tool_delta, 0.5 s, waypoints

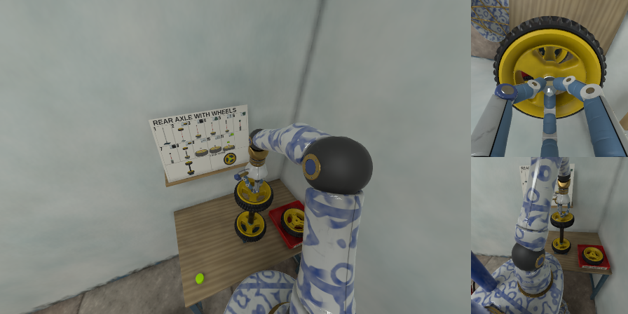R 82 567 484, 0 100 -1, -5 1 100, 12, tips 0 -13 147, 12 7 147, -12 7 146. Base. Camera 1572, 0 63 78, 100 0 0

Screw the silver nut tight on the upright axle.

R500500500500500624488t500511494i487493493m512492493 B500500500
